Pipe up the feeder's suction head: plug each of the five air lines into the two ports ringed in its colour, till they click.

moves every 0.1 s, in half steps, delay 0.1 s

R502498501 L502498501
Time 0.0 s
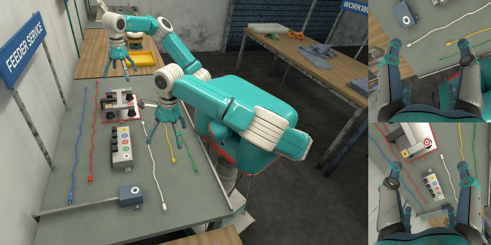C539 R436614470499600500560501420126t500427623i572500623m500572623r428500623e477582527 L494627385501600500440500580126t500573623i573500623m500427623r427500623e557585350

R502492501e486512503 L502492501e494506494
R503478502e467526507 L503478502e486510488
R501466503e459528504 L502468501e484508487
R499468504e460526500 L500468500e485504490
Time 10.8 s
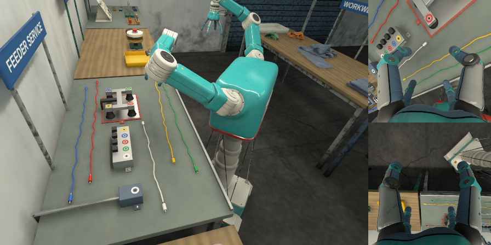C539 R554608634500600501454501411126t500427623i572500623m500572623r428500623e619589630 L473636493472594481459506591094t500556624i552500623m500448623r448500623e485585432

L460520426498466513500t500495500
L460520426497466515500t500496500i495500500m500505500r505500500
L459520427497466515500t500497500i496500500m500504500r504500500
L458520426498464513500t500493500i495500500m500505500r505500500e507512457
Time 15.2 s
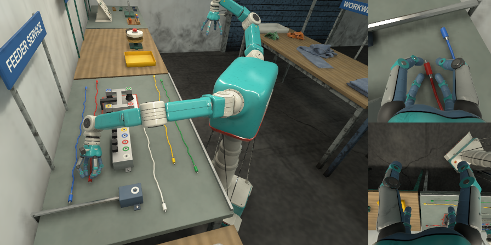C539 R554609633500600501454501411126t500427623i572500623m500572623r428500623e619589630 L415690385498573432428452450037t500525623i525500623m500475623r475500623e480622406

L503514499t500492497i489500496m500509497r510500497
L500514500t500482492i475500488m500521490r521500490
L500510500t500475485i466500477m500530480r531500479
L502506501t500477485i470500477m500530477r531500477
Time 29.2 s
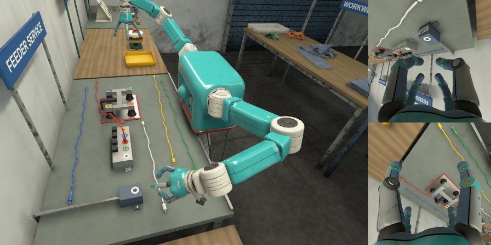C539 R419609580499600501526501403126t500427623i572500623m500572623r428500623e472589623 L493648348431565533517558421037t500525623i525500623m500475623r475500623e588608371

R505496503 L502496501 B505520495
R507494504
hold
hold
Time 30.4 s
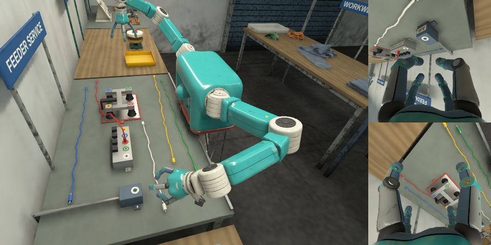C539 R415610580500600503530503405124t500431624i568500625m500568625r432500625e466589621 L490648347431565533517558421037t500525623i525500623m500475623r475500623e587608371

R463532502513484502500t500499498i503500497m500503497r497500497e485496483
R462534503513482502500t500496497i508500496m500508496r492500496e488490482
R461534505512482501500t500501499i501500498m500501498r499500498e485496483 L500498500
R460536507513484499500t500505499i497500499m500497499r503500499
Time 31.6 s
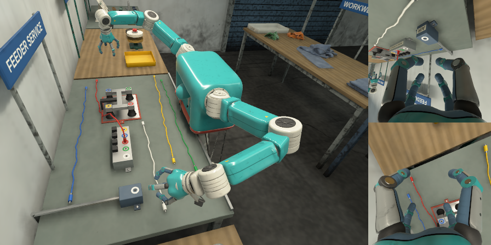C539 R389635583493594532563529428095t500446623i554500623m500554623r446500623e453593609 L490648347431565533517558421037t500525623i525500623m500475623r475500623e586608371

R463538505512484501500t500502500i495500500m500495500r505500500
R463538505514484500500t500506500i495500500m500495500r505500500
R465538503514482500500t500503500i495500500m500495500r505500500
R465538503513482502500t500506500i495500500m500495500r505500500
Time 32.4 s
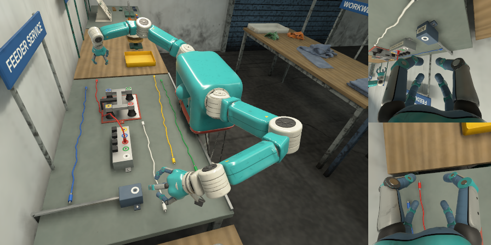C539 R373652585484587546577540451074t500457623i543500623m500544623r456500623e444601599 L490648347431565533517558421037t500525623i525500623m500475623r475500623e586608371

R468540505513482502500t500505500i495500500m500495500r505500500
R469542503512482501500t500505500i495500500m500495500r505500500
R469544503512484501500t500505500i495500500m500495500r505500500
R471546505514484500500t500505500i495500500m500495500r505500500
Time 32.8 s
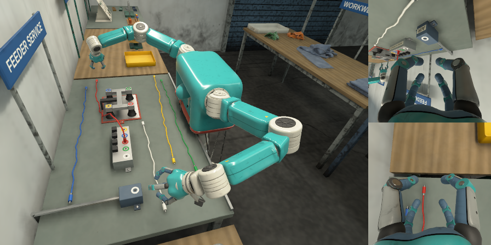C539 R364663586476582553583545468061t500463623i537500623m500538623r462500623e440607595 L490648347431565533517558421037t500525623i525500623m500475623r475500623e586608371

R473546504514482500500t500505500i495500500m500495500r505500500e488522478
R476546501513482502500t500505500i495500500m500495500r505500500 L503496499
R481544500512484501500t500505500i495500500m500495500r505500500
R487540501510486499500t500505500i495500500m500495500r505500500
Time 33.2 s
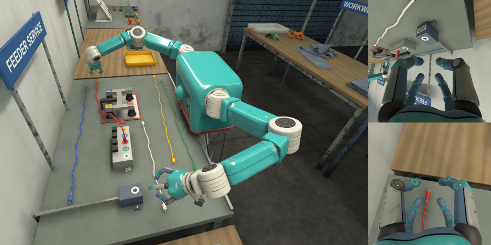C539 R358674587469576557586548484050t500469623i531500623m500532623r468500623e437613590 L490648347431565533517558421037t500525623i525500623m500475623r475500623e586608371

R493528503507492500500t500505500i495500500m500495500r505500500 L502498501
R497518501504496501500t500504498i494500498m500494498r506500498
Rt500513494i481500492m500481492r519500492
R502500501t500501500i499500500m500498500r502500500
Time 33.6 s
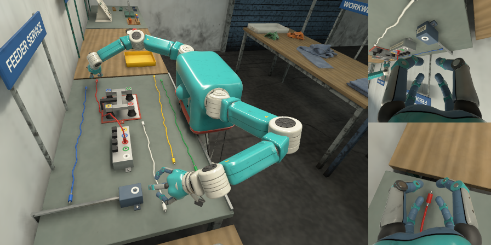C539 R356680587466573559587548491037t500475622i525500622m500525622r475500622e436617588 L490648347431565533517558421037t500525623i525500623m500475623r475500623e586608371

Rt500505499i492500498m500492498r508500498
Rt500494503i508500504m500508504r492500504
hold
hold
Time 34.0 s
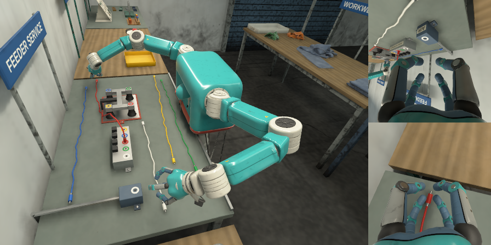C539 R356680587466573559587548491029t500478622i520500622m500521622r479500622e436617588 L490648347431565533517558421037t500525623i525500623m500475623r475500623e586608371

R502496501m500503501r497500501
R503494502
hold
hold
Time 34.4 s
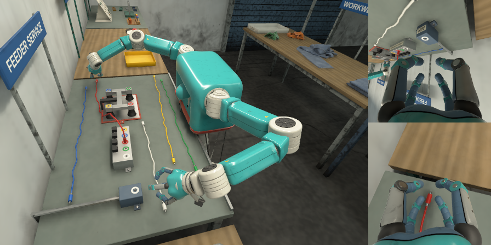C539 R357680587466573559587548491037t500475623i525500623m500525623r475500623e436617588 L490648347431565533517558421037t500525623i525500623m500475623r475500623e586608371

hold
R501502496
R503510492500498500500
R503524488
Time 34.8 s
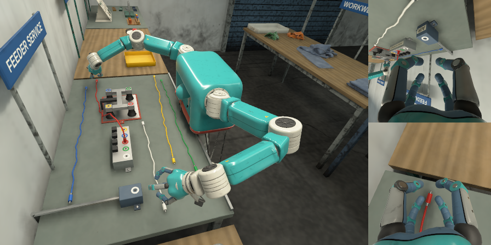C539 R357680586466573559587548491037t500475623i525500623m500525623r475500623e436617588 L490648347431565533517558421037t500525623i525500623m500475623r475500623e586608371

R503536485
R502540487
R502540489
R503530495
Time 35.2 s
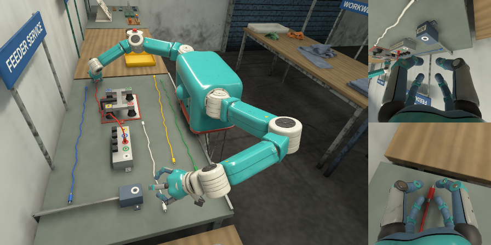C539 R357689584466573559587548491037t500475623i525500623m500525623r475500623e435621586 L490648347431565533517558421037t500525623i525500623m500475623r475500623e586608371

R503518499t500502500i498500500m500498500r503500500
R503514499500498500500t500507497i488500495m500490496r510500496
R503514499t500516493i476500488m500479490r521500490
R502510501t500524487i466500478m500470480r530500480
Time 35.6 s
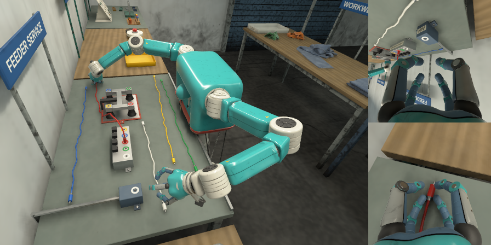C539 R357692583465573559587549492024t500479621i519500621m500517620r484500620e434624585 L490648347431564533517558421037t500525623i525500623m500475623r475500623e586608371

R503504499t500522486i471500478m500471478r528500478
R503504499t500515491i477500483m500471478r530500477
R504506498t500511494i479500486
Rt500511494i478500485m500471477r530500476
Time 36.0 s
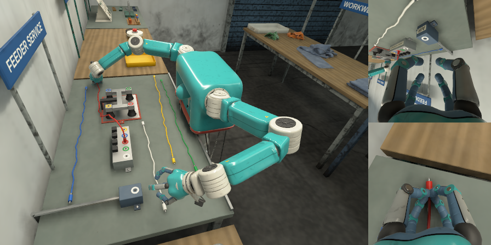C539 R357692582465573559587549492002t500495614i506500614m500510619r488500619e434624585 L490648347431564533517558421037t500525623i525500623m500475623r475500623e586608371

Rt500515489i473500478m500467470r534500469
R501508498t500516488i473500477m500467469r535500468
hold
Ri472500476m500466467
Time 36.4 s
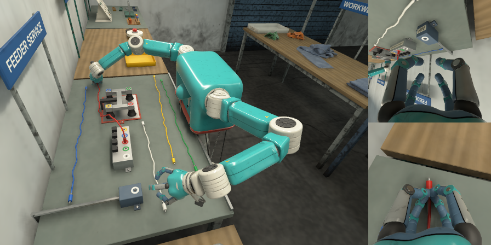C539 R358692582465572559587549492001t500495616i505500615m500510620r489500620e434624584 L490648347431564533517558421037t500525623i525500623m500475623r475500623e586608371

Rt500516487r535500467
hold
hold
R504500493
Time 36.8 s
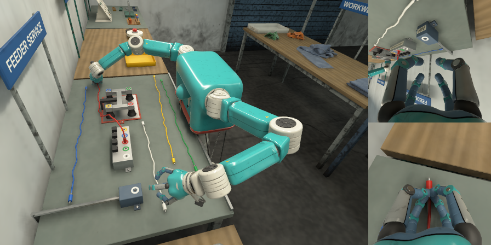C539 R358692582465572559587549492001t500496616i505500616m500510620r489500620e434624584 L490648347431564533517558421037t500525623i525500623m500475623r475500623e586608371

R510486485
R517458475497500498500i471500475
R523430469495500497500r535500466
R528414466486500493500t500517487i472500475m500466466
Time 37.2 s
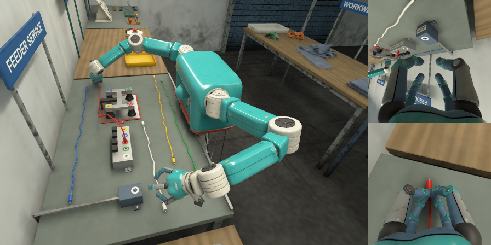C539 R360687578465574558587548491001t500496616i505500616m500510620r489500620e435621585 L490648347431565533517558421037t500525623i525500623m500475623r475500623e586608371

R531412463477500487500
R536412459472500484500m500465466r536500466
R541418455471500483500t500517486
R546424452471500483500i471500474m500465465r536500465
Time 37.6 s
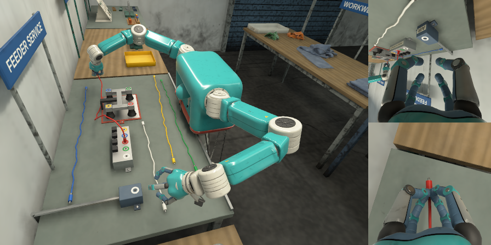C539 R367670571472584547591539485001t500496616i505500616m500510620r489500620e438609590 L490648347431565533517558421037t500525623i525500623m500475623r475500623e586608371

R551432448471500483500
R555438445471502483500t500518485
R556444444471502483500
R559448440471500483500e513474509
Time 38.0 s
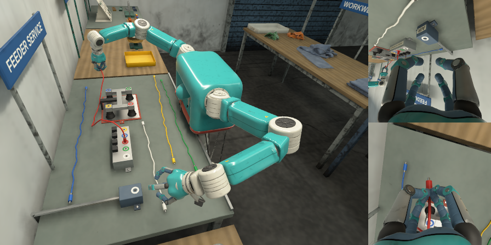C539 R378656559484595527595522478001t500495616i504500616m500510621r489500621e441602594 L490648347431565533517558421037t500525623i525500623m500475623r475500623e586608371

R561454440471500483500
R564456437471500483500
R565462438469500482500
R565468435469500482500
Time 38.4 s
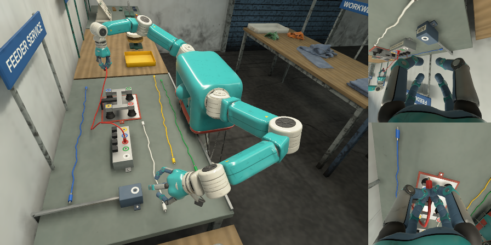C539 R392646545497600505597505475001t500496616i504500616m500510621r489500621e444597596 L490648347431564533517558421037t500525623i525500623m500475623r475500623e586608371

R566474433471500483500
R569478433471500483500
R569484433471500483500
R567494432471500483500
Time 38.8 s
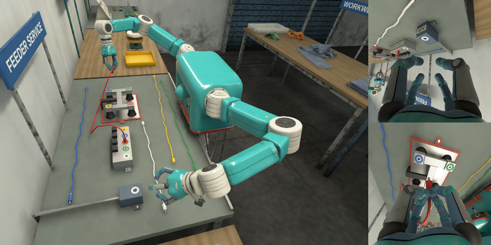C539 R409640528512597480596484477001t500496616i504500616m500510621r489500621e445597598 L490648347431565533517558421037t500525623i525500623m500475623r475500623e586608371

R568502430469500482500
R566512429469500482500
R562524431471500483500e494524506
R557538435471500483500i471500473
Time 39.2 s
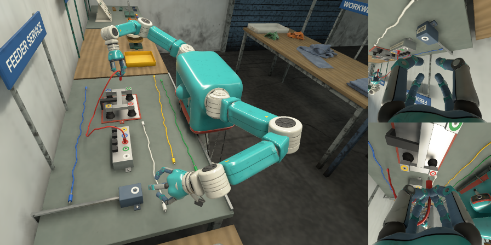C539 R423641514523589461593468482001t500496616i504500616m500510621r489500621e444601599 L490648347431565533517558421037t500525623i525500623m500475623r475500623e586608371

R551552440469500485500
R542560451471500486500
R533562462476500486500
R520548473482500491500
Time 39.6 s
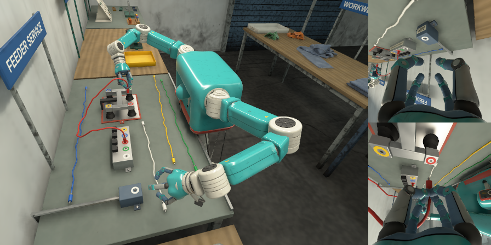C539 R435653499535573441587452491001t500495616i505500616m500510621r489500621e441610600 L490648347431565533517558421037t500525623i525500623m500475623r475500623e586608371

R510530485491500496500
R506512494
R503502499
hold
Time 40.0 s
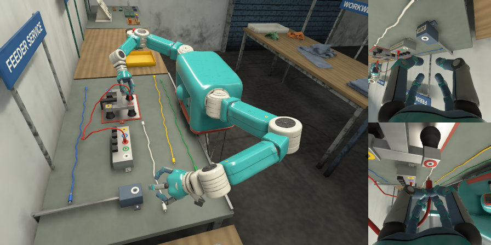C539 R437659496537568437586448494001t500495616i504500616m500510621r489500621e440617600 L490648347431565533517558421037t500525623i525500623m500475623r475500623e586608371

hold
hold
hold
hold
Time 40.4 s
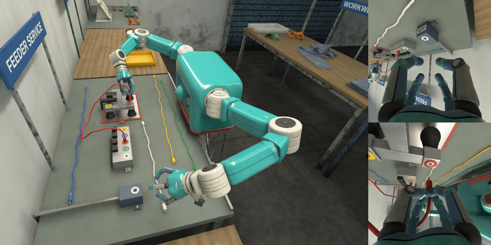C539 R437659496537568437586449494001t500495616i504500616m500510621r489500621e440617600 L490648347431565533517558421037t500525623i525500623m500475623r475500623e586608371

hold
hold
hold
hold
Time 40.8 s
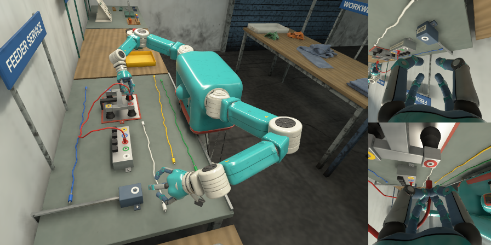C539 R437659496537568437586449494001t500495616i504500616m500510621r489500621e440617600 L490648347431565533517558421037t500525623i525500623m500475623r475500623e586608371

hold
hold
hold
hold
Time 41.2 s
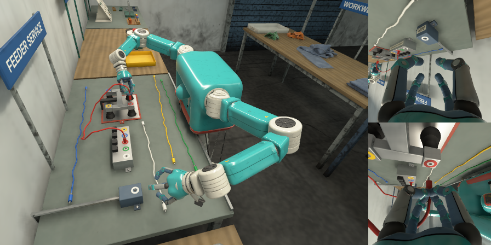C539 R437659496537568437586449494001t500495616i504500616m500510621r489500621e440617600 L490648347431565533517558421037t500525623i525500623m500475623r475500623e586608371

hold
hold
hold
R502498501
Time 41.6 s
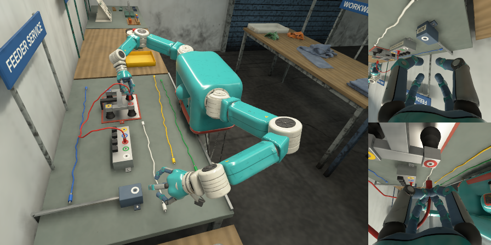C539 R437659496537568437586449494001t500495616i504500616m500510621r489500621e440617600 L490648347431565533517558421037t500525623i525500623m500475623r475500623e586608371

R501502503503500499500
R499508504504500498500
R497516508506500499500
R498524511507500497500
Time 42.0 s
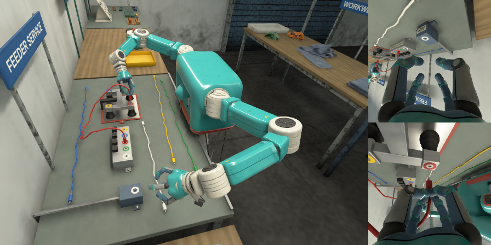C539 R437661497538569438585448493001t500495616i504500616m500510621r489500621e440617599 L490648347431565533517558421037t500525623i525500623m500475623r475500623e586608371

R498520506506500499500
R501514503503500499500
R502510501503500499500
R500510500
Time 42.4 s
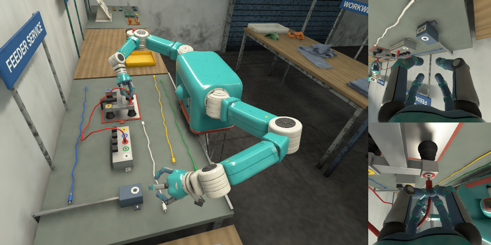C539 R437665498538571441585447491001t500495616i504500616m500510621r489500621e439619599 L490648347431565533517558421037t500525623i525500623m500475623r475500623e586608371

R500512500
R502514501
R502520501
R502526501
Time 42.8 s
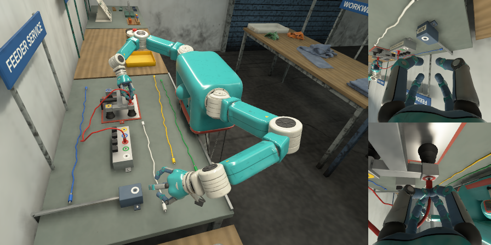C539 R437667498538571441585447491001t500495616i504500616m500510621r489500621e439620599 L490648347431564533517558421037t500525623i525500623m500475623r475500623e586608371

R502528501
R502530501i472500474
R502524501
hold
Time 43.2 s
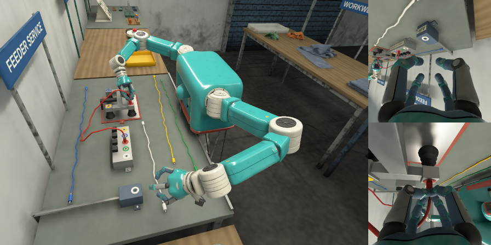C539 R436668498538571440585447492001t500495616i504500616m500510621r489500621e439621599 L491648347431564533517558421037t500525623i525500623m500475623r475500623e586608371

hold
R502522501
R502514501
R502508501
